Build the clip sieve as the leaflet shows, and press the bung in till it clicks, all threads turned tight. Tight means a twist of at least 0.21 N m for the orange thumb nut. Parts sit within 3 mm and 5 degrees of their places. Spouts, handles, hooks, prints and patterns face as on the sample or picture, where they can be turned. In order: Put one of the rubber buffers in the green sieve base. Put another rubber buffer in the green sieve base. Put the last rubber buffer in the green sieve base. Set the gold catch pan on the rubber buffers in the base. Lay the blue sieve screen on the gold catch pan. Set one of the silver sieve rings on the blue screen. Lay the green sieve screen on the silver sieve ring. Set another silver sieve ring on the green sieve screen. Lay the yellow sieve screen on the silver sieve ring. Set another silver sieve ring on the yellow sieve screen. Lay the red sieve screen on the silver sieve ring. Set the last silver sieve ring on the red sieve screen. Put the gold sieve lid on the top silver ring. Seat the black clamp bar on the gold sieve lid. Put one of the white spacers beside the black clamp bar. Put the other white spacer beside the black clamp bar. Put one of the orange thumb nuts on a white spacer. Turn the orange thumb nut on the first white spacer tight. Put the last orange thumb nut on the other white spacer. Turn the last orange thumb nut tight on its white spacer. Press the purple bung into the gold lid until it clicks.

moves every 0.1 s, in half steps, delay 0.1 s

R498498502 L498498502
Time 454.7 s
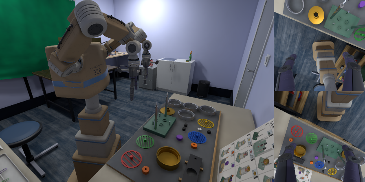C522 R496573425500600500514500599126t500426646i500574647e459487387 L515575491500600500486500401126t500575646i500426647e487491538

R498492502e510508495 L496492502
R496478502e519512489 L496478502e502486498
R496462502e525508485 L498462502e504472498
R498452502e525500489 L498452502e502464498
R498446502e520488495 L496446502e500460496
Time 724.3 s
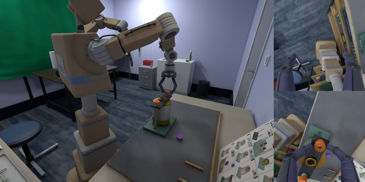C522 R550587464500600500598500482038t500472646i500527647e531491418 L478558551500600500560500420126t500575646i500426647e424474559

R498498500500500500500
hold
R496496498500502500500t500505500i500494500
R496496500500516500500t500511500i500488500
R498496500500534500500t500511500i500488500
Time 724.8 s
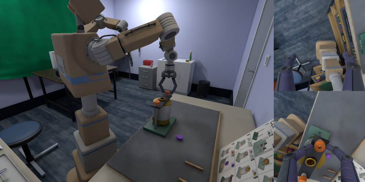C522 R550587464500600500598500480033t500475646i500525647e531491418 L478558551500600500560500420126t500575646i500426647e424474559

R498498500500566500500t500500499i500497499
R498498500500594498500t500503497i500491495
R496498500500606498500t500508496i500484493
R496496500500608500500t500510497
R496496500500608500500t500511496i500483494
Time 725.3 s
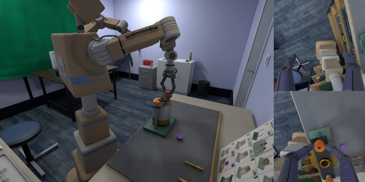C522 R551588464500600500549500413026t500478645i500521646e533496417 L478558551500600500560500420126t500575646i500426647e424474559

R496496500500606500500
R496496500500606500500
R496496500500606498500t500511497e502510504
R496494500500606498500e498498508
R496494500500610500500
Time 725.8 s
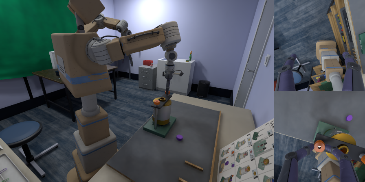C522 R551588464500600500461500408026t500479645i500521646e534499416 L478558551500600500560500420126t500575646i500426647e424474559

R496496500500608500500e498498508
R496496500500608500500
R496494500500606500500e498498508
R496496500500608500500
R496496500500606500500e498498508
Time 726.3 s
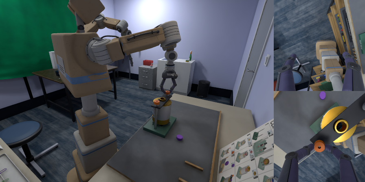C522 R551588464500600500401500485026t500479646i500521646e534499416 L478558551500600500560500420126t500575646i500426647e424474559

R496494500500606500500
R496494500500608500500e498500508
R496496500500610500500e498500508
R496494500500608500500
R496496500500608500500e498498508
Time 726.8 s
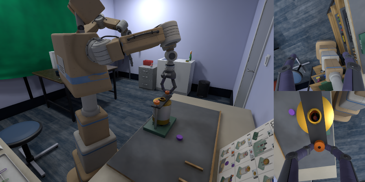C522 R551588464500600500443500582026t500478646i500521646e534500416 L478558551500600500560500420126t500575646i500426647e424474559

R496496500500606500500
R496494500500608500500e498498506
R496496500500610500500
R496494500500610500500e498498506
R496494500500608500500
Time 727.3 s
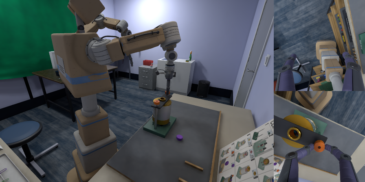C522 R551588464500600499530501595026t500478646i500521646e534499416 L478558551500600500560500420126t500575646i500426647e424474559

R496494500500606498500e500504504
R496494500500606498500e500500502
R496494500500602500500
R496496500500564500500
R496496500500522500500
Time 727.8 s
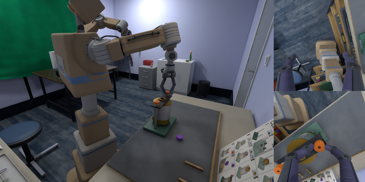C522 R551588464499600499595501531026t500478646i500521646e534500416 L478558551500600500560500420126t500575646i500426647e424474559

hold
hold
R496496500500496498500t500506498i500492498
R496496500502486498500t500499500i500499500e496490508
R496496500502450500500t500498500i500502500
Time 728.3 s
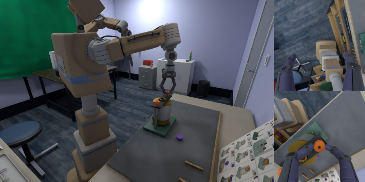C522 R551588464500600500595500530027t500478646i500522646e534501416 L478558551500600500560500420126t500575646i500426647e424474559

R496496500500410500500t500496500i500504500
R496498500500392500500t500496500i500504500
R496498500500392500500
R496496498500392500500i500502500e493482512
R496496498500392500500t500499500
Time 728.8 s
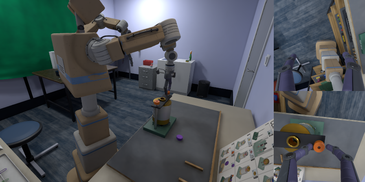C522 R551588464500600500540500592036t500473646i500526647e533497417 L478558551500600500560500420126t500575646i500426647e424474559

R496496498500390500500i500501500e498498508
R496498500500390500500
R498498500500392500500e500506508
R498496500500392498500
R496498498500392498500e500504506
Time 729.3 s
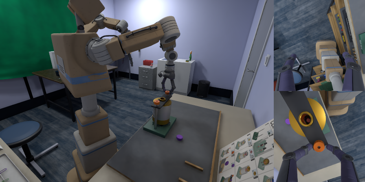C522 R551588464500600500434500575038t500472646i500527647e532495417 L478558551500600500560500420126t500575646i500426647e424474559

R496496498500390500500e502508504
R496496500500392500500
R498498500500390500500e500504506
R496498498500392500500
R496498498500392500500e500504506
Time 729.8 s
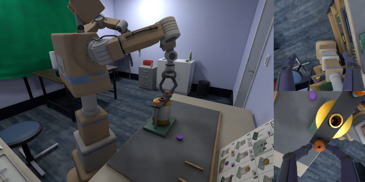C522 R551588464500600500402500482038t500472646i500527647e533495417 L478558551500600500560500420126t500575646i500426647e424474559

R496496500500390498500
R498496500500388498500e500504508
R496496500500390500500
R496498498500392500500e500504506
R498496498500392500500
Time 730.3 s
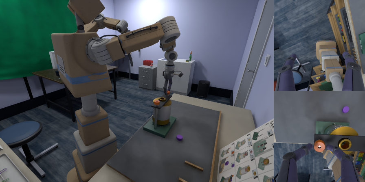C522 R551588464500600500456500410038t500472646i500527647e532495417 L478558551500600500560500420126t500575646i500426647e424474559

R496496498500390500500e500504506
R496496500500390500500
R496498500500390500500e500506506
R498496500500392500500
R498498500500392500500
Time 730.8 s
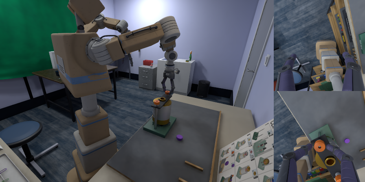C522 R551588464500600500555500416038t500472646i500527647e532495417 L478558551500600500560500420126t500575646i500426647e424474559

R496496500500390500500
R496496498500400500500
R496496498500438500500
R496496500502478500500
hold
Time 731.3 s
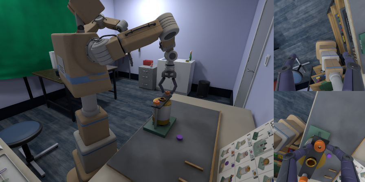C522 R551588464500600500598500481038t500472646i500527647e531492419 L478558551500600500560500420126t500575646i500426647e424474559

hold
R498498500500516500500t500512500i500488500
R498498500500536500500
R496496498500564498500t500508500i500492500
R496498498500588498500t500504497i500491496
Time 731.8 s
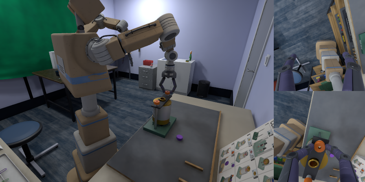C522 R551588464500600500593500463028t500478647i500523648e531492418 L478558551500600500560500420126t500575646i500426647e424474559

R496498498500600500500t500512494i500479490
R496498498500602500500t500520491i500468484
R496496500500604500500t500520491i500470485
R496494500500602500500t500521491i500469485
R494496500500602500500i500469486
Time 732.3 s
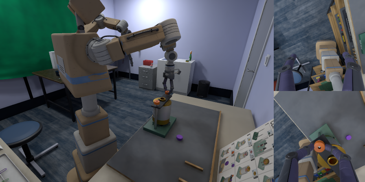C522 R551588464500600500524500403025t500479645i500521646e533497416 L478558551500600500560500420126t500575646i500426647e424474559

R494496500500604500500e500506508
R494494500500604500500
R494494500500604500500e500504508
R494494500500604500500e498498508
R494494500500602500500
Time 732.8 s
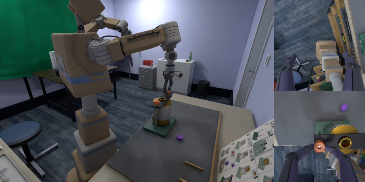C522 R551588464500600500426500432025t500479645i500521646e534499416 L478558551500600500560500420126t500575646i500426647e424474559

R494494500500602500500e498498506
R496494500500602500500
R494494500500602500500e498500508
R494494500500602500500e498498508
R496494500500604500500
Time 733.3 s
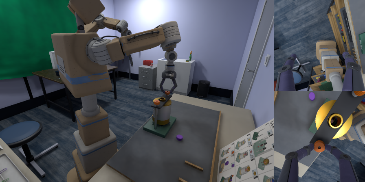C522 R551588464500600500402500522025t500479645i500520646e534499416 L478558551500600500560500420126t500575646i500426647e423474559

R496494500500604500500e498498508
R496494500500604500500
R496494500500602500500e498498508
R496494500500604500500
R496494500500600498500t500515495i500477491e498500508
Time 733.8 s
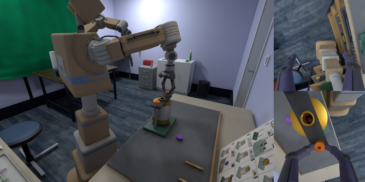C522 R551588464500600500463500593025t500479645i500521646e534499416 L478558551500600500560500420126t500575646i500426647e424474559

R496494500500582500500t500512496i500482493
R496494500500564500500t500509497i500486495e498498508
R496494500500556500500t500511496i500484494
R496494500500554500500t500514495i500480493
R498496500500554498500t500516494i500477491e498498506
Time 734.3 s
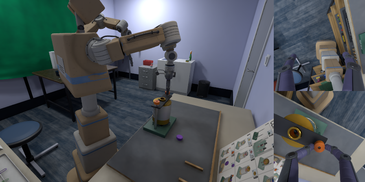C522 R550588464500600500525500597026t500478646i500521647e534500416 L478558551500600500560500420126t500575646i500426647e424474559

R498496500500554500500t500518493i500475489
R496496500500552500500t500520492i500472487
R496496498500552500500t500522491i500469486
R496496498500540500500
R498496500500524500500t500521491e498498506
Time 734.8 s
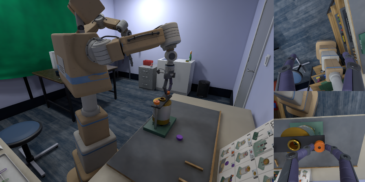C522 R551588464500600500563500577025t500479646i500521646e534500416 L478558551500600500560500420126t500575646i500426647e424474559

R498496500500520498500
R496496500500520498500
R496496500500518500500e498496506
R498496500500494500500
hold
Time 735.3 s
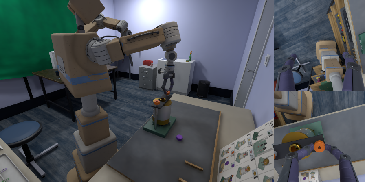C522 R551588464500600500574500567024t500479646i500520646e534500416 L478558551500600500560500420126t500575646i500426647e424474559

hold
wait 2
R496494500t500512496i500482494
R498490498t500501500i500498500
R503476488t500498500i500502500
R510464471500502500500t500496500i500503500e495476480
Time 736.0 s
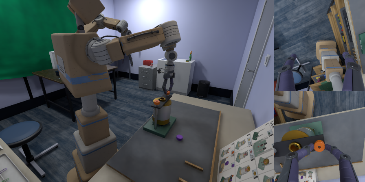C522 R551587464500600500571500571027t500478646i500522647e534499416 L478558551500600500560500420126t500575646i500426647e424474559

R519472449500504500500t500491499i500509499e498482464
R524488431t500491500i500510500e501496450
R524516417500500500500i500507500e505514442
R518542415500496500500
R514558417498494500500
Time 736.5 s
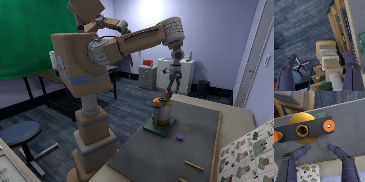C522 R557586447500600500571500570046t500468646i500531647e534496403 L478558550500600500560500420126t500575646i500426647e424474559

R510564419498494500500
R506568424
R506572426e497550450
R506574430e496558456
R504578430500502498500
